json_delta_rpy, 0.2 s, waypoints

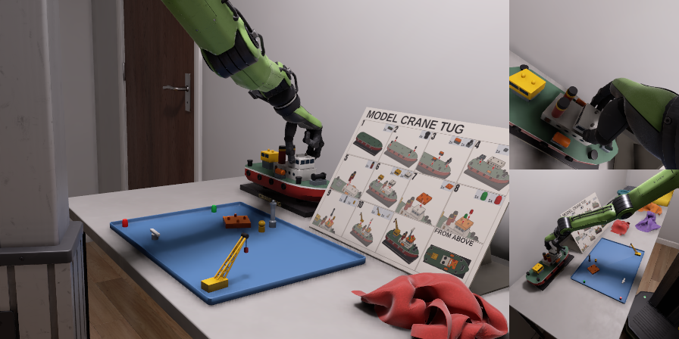R 538 -588 125, 0 -1 -100, 40 -91 1, 42, tips 15 17 124, 25 74 126, 7 74 126, -10 43 56. Base. Camera -802 -231 397, 96 -17 -22, -17 -99 2

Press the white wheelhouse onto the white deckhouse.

{"arm": {"position": {"x": 2.0, "y": -1.2, "z": -0.2}, "rotation": {"roll": 0.1, "pitch": 0.0, "yaw": 0.1}, "grip": 0.28, "thumb": {"thumb_x": 2.5, "thumb_y": 36.2, "thumb_z": -11.8}, "index": {"index_x": -3.0, "index_y": -18.4, "index_z": -5.0}, "middle": {"middle_x": -1.2, "middle_y": -19.3, "middle_z": -6.5}, "ring": {"ring_x": 0.0, "ring_y": 0.0, "ring_z": -0.1}}}
